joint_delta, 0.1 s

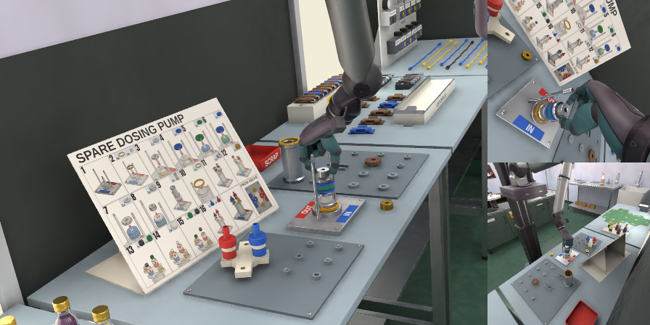R joints -29 81 -22 108 10 -38 12, 489 -1 913, 1 -27 -96, 100 7 -1, 17, tips 15 25 124, 15 69 125, 7 45 63, -10 42 56, -22 41 51. Torso joints 972. Base. Camera -12 1119 1369, 50 -80 -32, -86 -49 -13

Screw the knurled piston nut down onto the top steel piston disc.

R644491502487105370513501t500500500i500500500m500499505r500498503l501498502 B500500500
